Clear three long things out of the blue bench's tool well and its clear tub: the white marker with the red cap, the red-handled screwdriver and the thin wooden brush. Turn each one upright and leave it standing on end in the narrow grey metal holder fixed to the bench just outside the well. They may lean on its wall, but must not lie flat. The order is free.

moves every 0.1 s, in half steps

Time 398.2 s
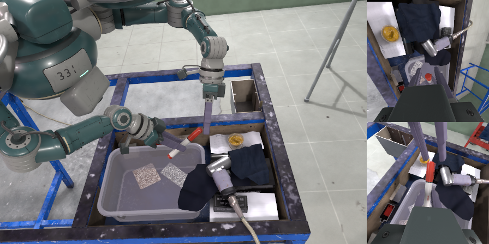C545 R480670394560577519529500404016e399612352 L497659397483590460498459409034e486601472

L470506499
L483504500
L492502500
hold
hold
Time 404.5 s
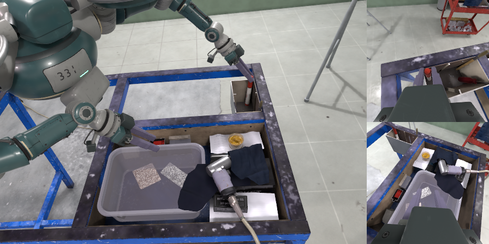C545 R462658388560578519530500405033e385606340 L548681481557579476479486403019e472598505

L500502500
L500506500
L500506500
L499504499
L500500500
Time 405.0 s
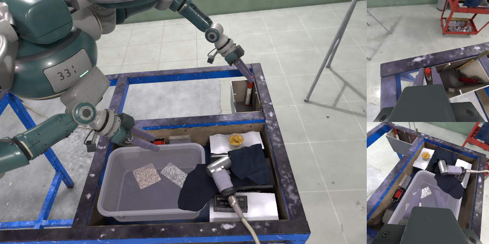C545 R462658388560578519530500405033e385606340 L548681481557578476479486403019e472599505

hold
hold
hold
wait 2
L499500499500500500510
hold
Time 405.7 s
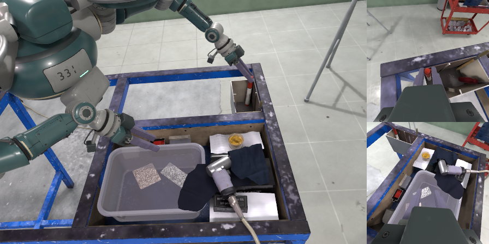C545 R462658388560578519530500405033e385606340 L548681481557579476479486403019e472599505

hold
hold
hold
hold
L497494500
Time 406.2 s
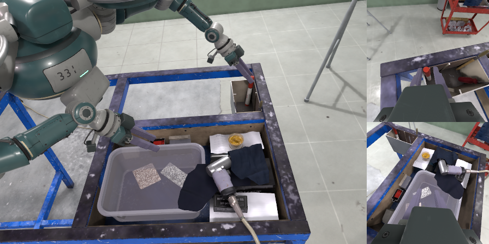C545 R462658388560578519530500405033e385606340 L548681481557579476479486403029e472599505

L490472504
L483450509
L475432512
L475430509
L476436508
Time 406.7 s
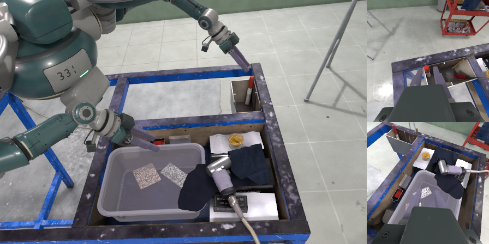C545 R462658388560578519530500405033e385606340 L543667483557579477479487403029e464593513

L480450506
L487466505
L492478503
hold
hold
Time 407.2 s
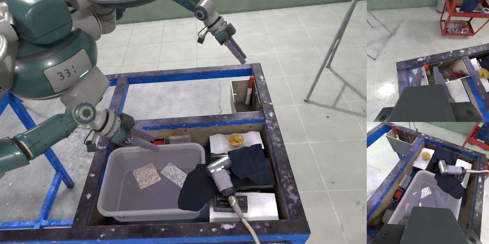C545 R462658388560578519530500405033e385606340 L541660484557579477479487403029e459590516

hold
hold
L500500500
hold
hold
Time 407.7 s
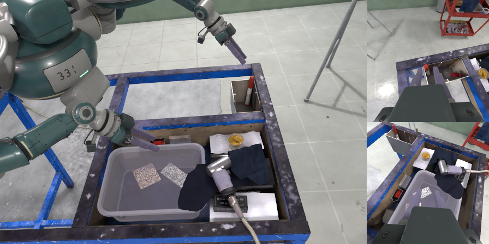C545 R462658388560578519530500405033e385606340 L541660484557579476479486403029e459590516

hold
hold
hold
hold
hold
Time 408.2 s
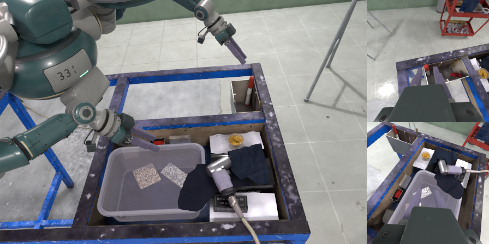C545 R462658388560578519530500405033e385606340 L541660484557579476479486403029e459590516

done
